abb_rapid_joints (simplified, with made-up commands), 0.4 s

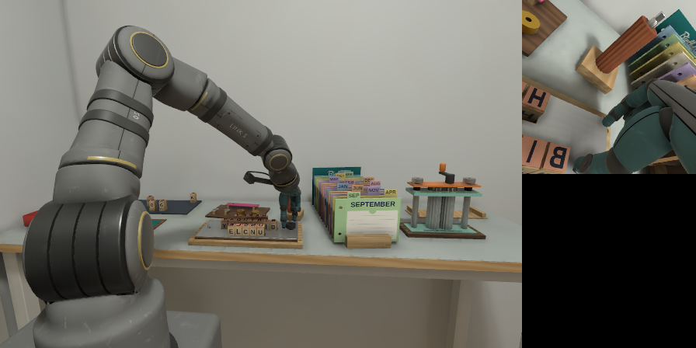R joints -18 31 -52 108 65 25 -53, 509 -201 35, 0 0 -100, 92 -40 0, 30, tips 16 7 105, 13 61 105, 6 37 55. Torso joints 442. Base. Camera -204 -217 292, 97 13 -18, 12 -99 -2
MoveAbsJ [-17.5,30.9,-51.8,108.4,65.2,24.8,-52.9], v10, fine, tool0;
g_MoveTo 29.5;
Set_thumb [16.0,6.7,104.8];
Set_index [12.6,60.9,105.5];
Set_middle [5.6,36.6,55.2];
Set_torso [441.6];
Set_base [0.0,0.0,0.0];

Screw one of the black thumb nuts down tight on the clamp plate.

MoveAbsJ [-14.0,32.0,-51.6,107.0,68.0,26.7,-57.1], v50, fine, tool0;
g_MoveTo 12.4;
Set_thumb [14.8,24.4,102.8];
Set_index [12.6,60.2,105.5];
Set_middle [5.6,36.2,55.2];
Set_base [0.2,-0.1,0.0];
